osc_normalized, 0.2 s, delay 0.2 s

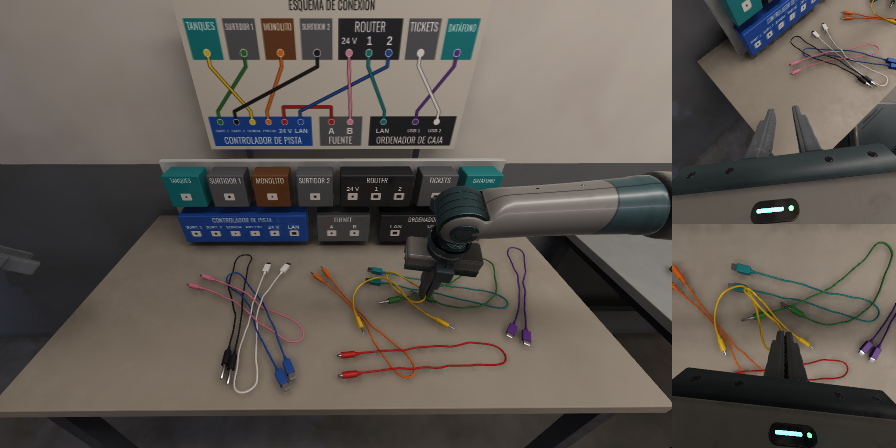R 559 -202 100, 26 -4 -97, -17 -99 0, 2. L 502 554 242, 47 -32 -82, -57 -82 0, 30. Base. Head 0 36. Camera 139 0 590, 81 0 -59, 0 -100 0

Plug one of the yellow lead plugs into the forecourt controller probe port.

[-0.001, -0.012, -0.087, 0.000, 0.000, 0.000, 0.99, 0.000, 0.000, 0.000, 0.000, 0.000, 0.000, 0.54, 0.000, 0.000, 0.000, 0.000, 0.000]
